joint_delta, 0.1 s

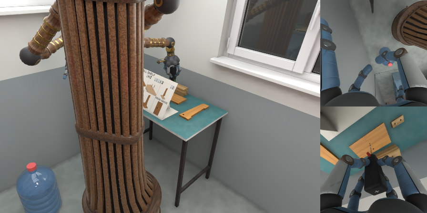R joints -61 54 100 91 -52 -69 -21, 697 -188 231, 20 -12 -97, 94 -24 22, 37, tips 0 -29 177, 28 0 178, 0 28 177, -28 0 178. L joints -61 -43 71 117 40 -98 93, 391 524 253, 0 0 -100, 0 -100 0, 20, tips 0 20 163, 143 0 160, 0 -20 163, -146 0 157. Torso joints 656. Base. Camera -1087 -498 964, 84 19 -50, 25 -97 5

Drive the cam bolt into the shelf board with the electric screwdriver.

R500499500499501500500485t500532479i454502466m497456468r545496467 L500500500500500500500501t500500500i503500497m500500500r500500500 B500500500
